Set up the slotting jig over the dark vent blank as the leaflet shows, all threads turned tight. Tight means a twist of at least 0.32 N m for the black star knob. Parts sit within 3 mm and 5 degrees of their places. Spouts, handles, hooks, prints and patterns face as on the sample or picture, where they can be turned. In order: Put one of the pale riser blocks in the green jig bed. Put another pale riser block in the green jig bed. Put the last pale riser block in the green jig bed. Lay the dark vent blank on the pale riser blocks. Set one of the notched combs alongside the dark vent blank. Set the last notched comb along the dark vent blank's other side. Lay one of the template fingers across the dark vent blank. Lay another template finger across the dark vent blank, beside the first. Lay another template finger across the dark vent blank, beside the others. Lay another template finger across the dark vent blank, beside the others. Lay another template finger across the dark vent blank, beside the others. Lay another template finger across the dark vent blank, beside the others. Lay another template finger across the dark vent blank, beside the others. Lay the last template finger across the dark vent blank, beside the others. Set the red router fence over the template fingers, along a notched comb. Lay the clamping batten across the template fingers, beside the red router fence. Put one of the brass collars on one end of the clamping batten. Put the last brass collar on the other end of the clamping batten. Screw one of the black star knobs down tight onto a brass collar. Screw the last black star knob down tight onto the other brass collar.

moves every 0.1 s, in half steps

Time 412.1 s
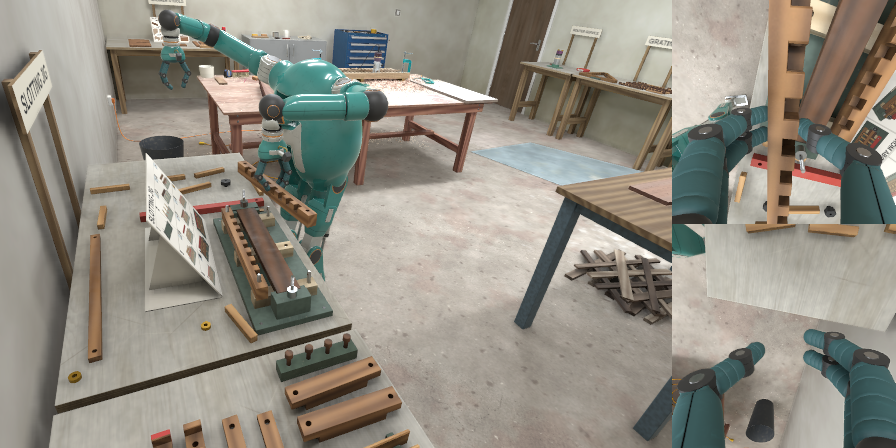C530 R348597676500600498422499437038t500472645i512527647m488527647e368557746 L464632529500600501422501438022t500520644i512480647m488480646e535572552

L551518404499526498500
L545522406498524501500
L538528411498520501500
L533534420499516498500
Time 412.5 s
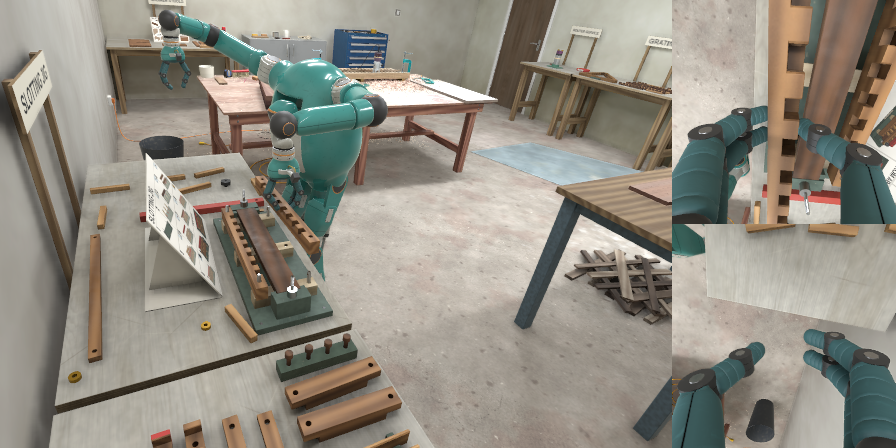C530 R348597676500600499422499437038t500472645i512527647m488527647e368557746 L474637508500600501412501452022t500520644i512480647m488480646e535576552

L521534442499512498500
L512530463498508501500
L506522481498504501500
L502512493
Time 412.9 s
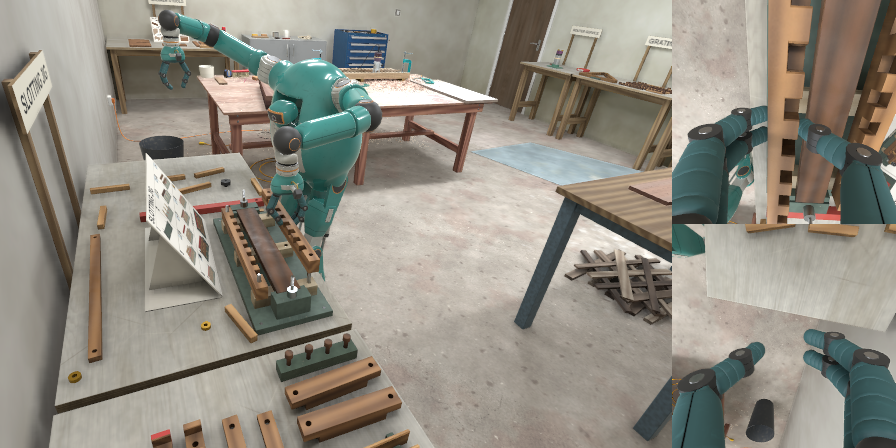C530 R348597676500600499422499437038t500472645i512527647m488527647e368557746 L478644499500600501409501458022t500520644i512480647m488480646e532580551

hold
hold
hold
L499500498499502498500
L497504500500502497500
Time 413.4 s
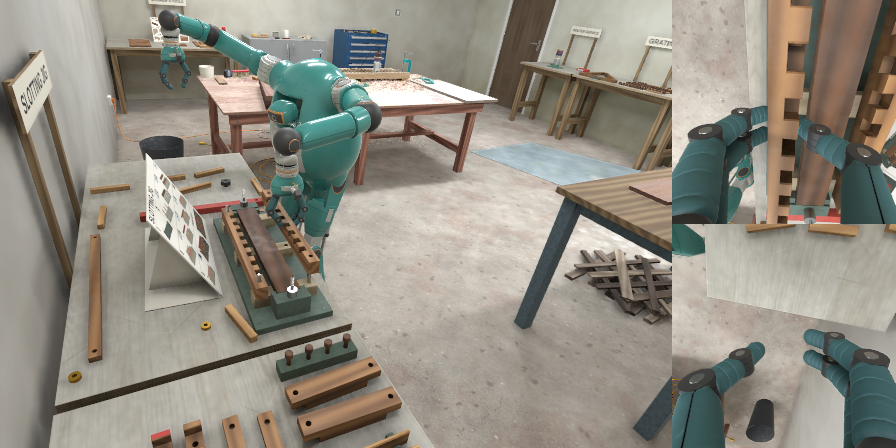C530 R348597676500600499422499437038t500472645i512527647m488527647e368557746 L478645499501600500409501458022t500519644i512480647m488480646e531580551

L497508502502500496500
L497510502499500496500
L498510501
L500512500
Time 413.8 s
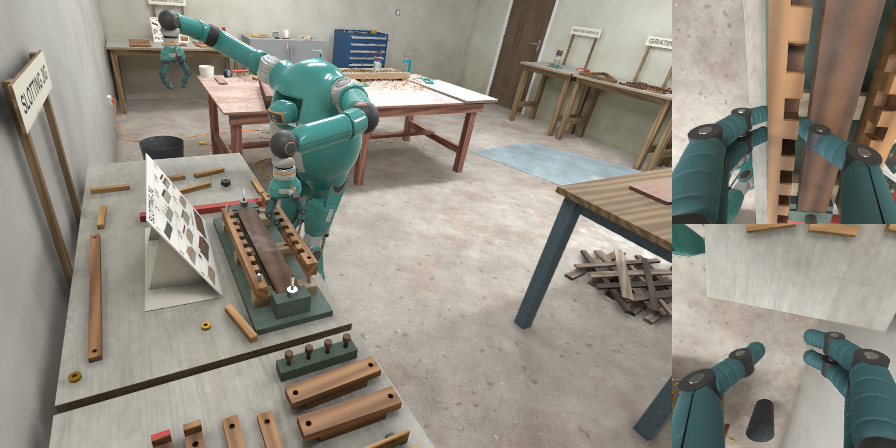C530 R348597676500600499422499437038t500472645i512527647m488527647e368557746 L477647499503600500409503459022t500520644i512480647m488480646e530582550

L500520500502500499500
L500526500
L500530500500500500500
L500530500
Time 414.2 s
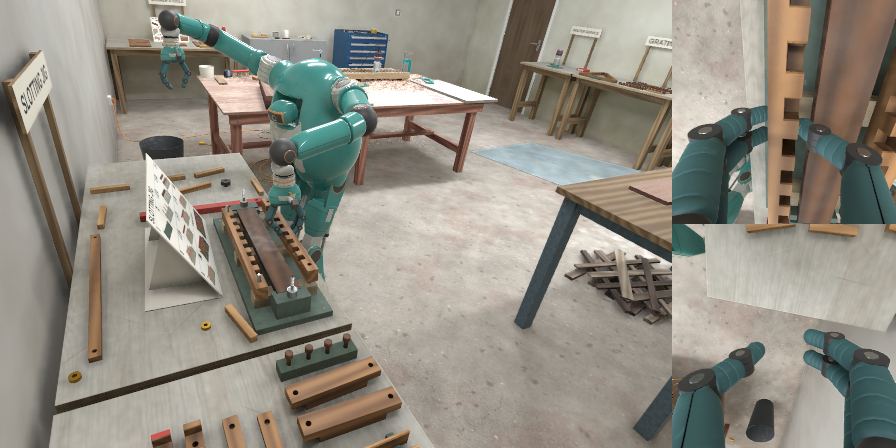C530 R348597676500600499422499437038t500472645i512527647m488527647e368557746 L477652499504600501409504459022t500519644i512480647m488480646e529584550

L500520500
L500510500
hold
hold
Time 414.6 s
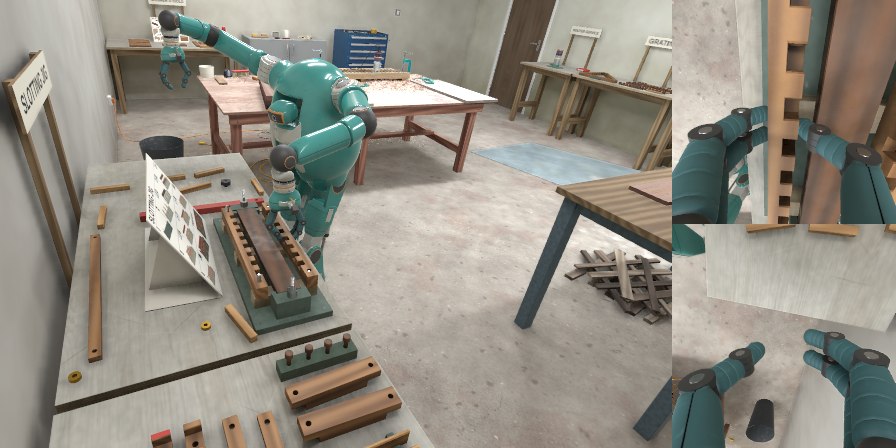C530 R348597676500600499422499437038t500472645i512527647m488527647e368557746 L477656499504600500409504458022t500520644i512480647m488480646e529586550

hold
L500502500t500484494i500515495m500514496
Lt500500499i500501500m500501500
Lt500501500i500499500m500499500
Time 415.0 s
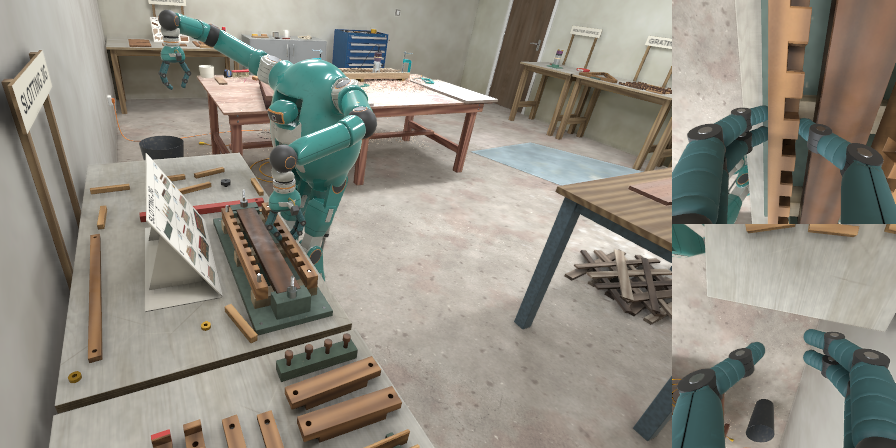C530 R348597676500600499422499437038t500472645i512527647m488527647e368557746 L478656499504600500409504458025t500521645i512479647m488479646e529586550

L498498501t500502500i500497500m500497500
L498494501t500503500i500496500m500496500
L500486503t500499500i500500499m500500499
L494474515t500500499i500499500m500500499
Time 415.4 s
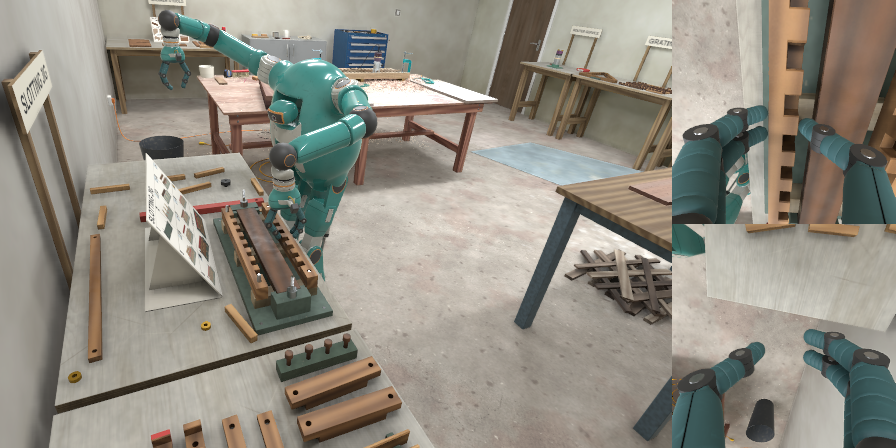C530 R348597676500600499422499437038t500472645i512527647m488527647e368557746 L477654499504600500409504458029t500523645i512477647m488477646e529585550

L486462531t500500501m500501500
L474460555t500502501i500499500m500499501
L465466576e518470504
L463476590
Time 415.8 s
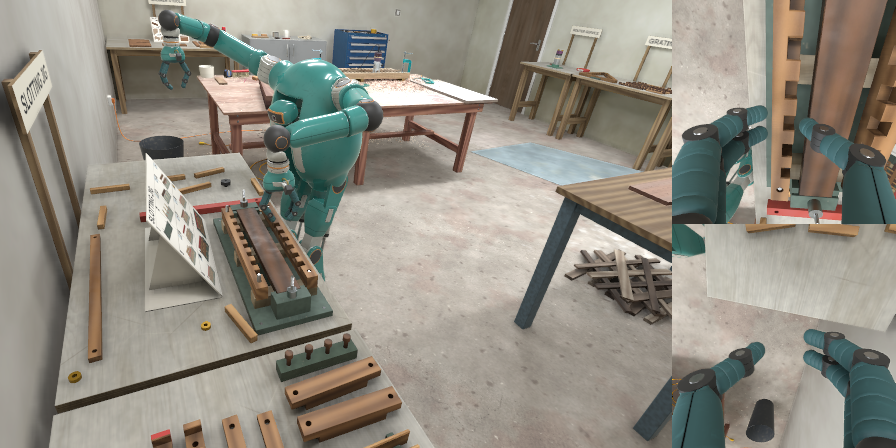C530 R348597676500600499422499437038t500472645i512527647m488527647e368557746 L471646513504600500409503459031t500524645i512476647m488476647e533580551

L462482596t500501500
L460492600503502500500
L461498602
L464506602
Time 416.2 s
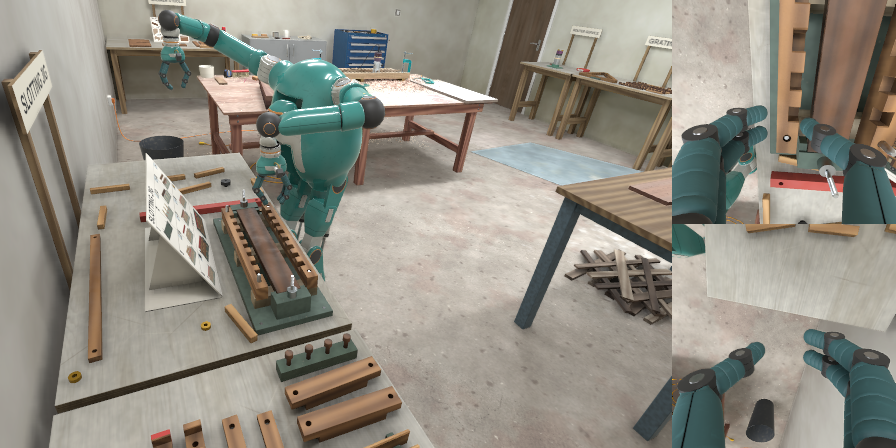C530 R348597676500600499422499437038t500472645i512527647m488527647e368557746 L463645534504600500409504459032t500525645i512476647m488476647e534578551

L467510602
L468514601
L470516603
L470520603501500502500e466508495
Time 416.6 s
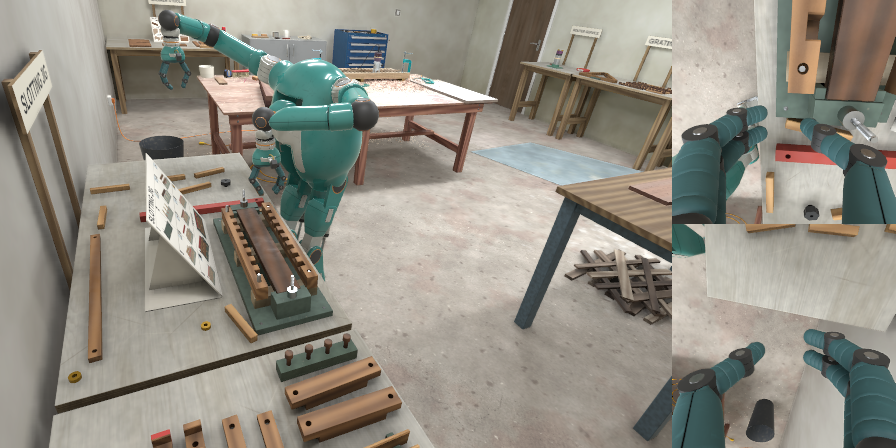C530 R348597676500600499422499437038t500472645i512527647m488527647e368557746 L456648557504600500409504459032t500525645i512476647m488476647e529579550

L470522600e458510497
L471524602e450516497
L471524602
L471528602
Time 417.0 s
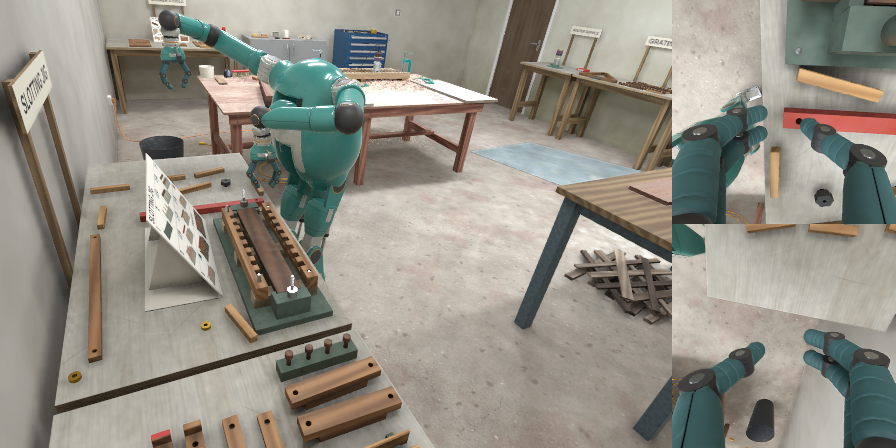C530 R348597676500600499422499437038t500472645i512527647m488527647e368557746 L450653579503600501409503459032t500525645i512476647m488476647e518583550

L470526600
L467526600
L466524598
L468522594501500502500
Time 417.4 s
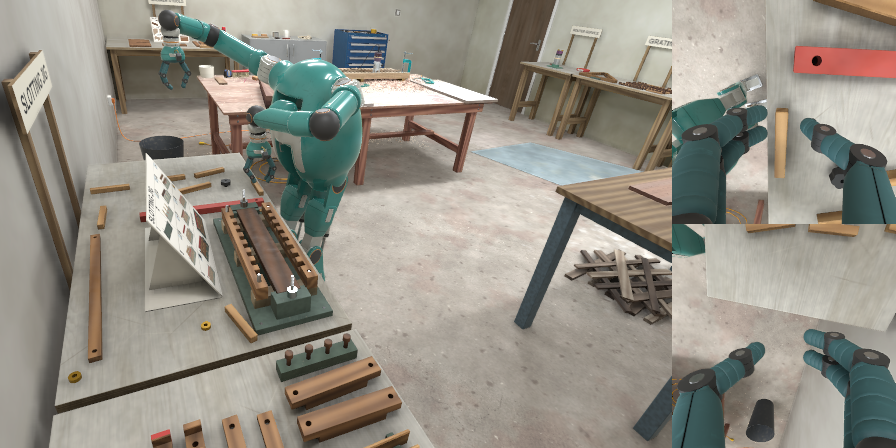C530 R348597676500600499422499437038t500472645i512527647m488527647e368557746 L443659601503600501409503459032t500525645i512476647m488476647e501590552

L471522584e425522526
L476520568
L480514550
L488510531
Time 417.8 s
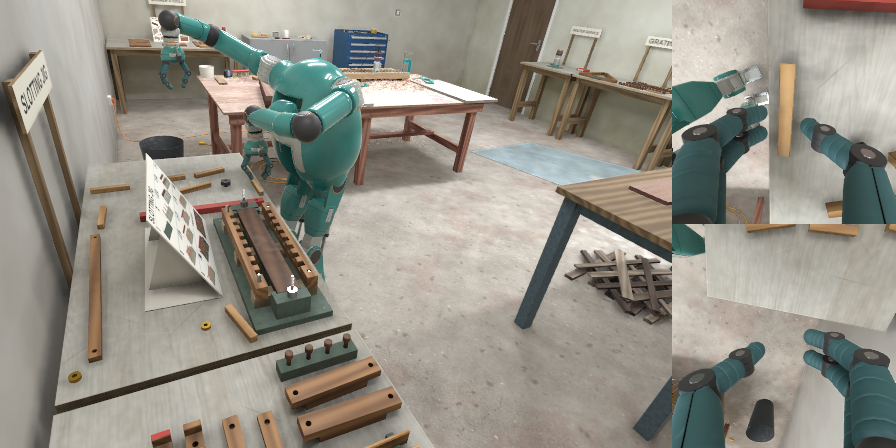C530 R348597676500600499422499437038t500472645i512527647m488527647e368557746 L438663614503600501409503459032t500525645i512476647m488476647e487594558

L494506515
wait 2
L500500500
hold
L500502500
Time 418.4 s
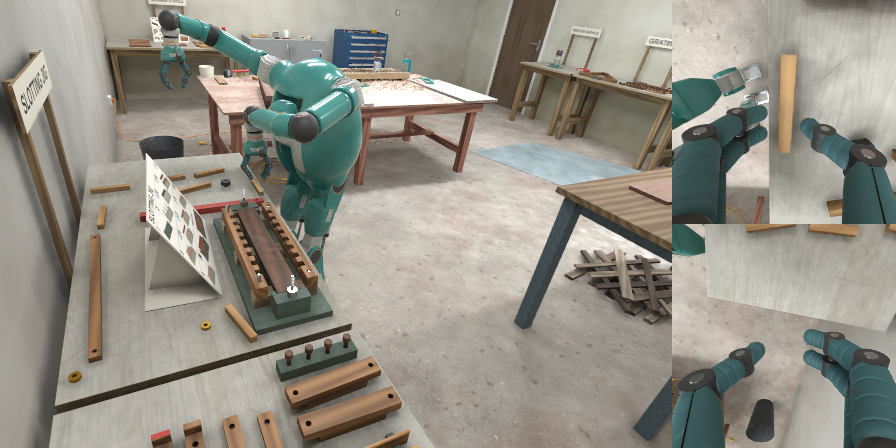C530 R348597676500600499422499437038t500472645i512527647m488527647e368557746 L438663615503600501409503459032t500525645i512476647m488476647e485595559

L500506500
L499514498
L497524500503498500500
L497532500
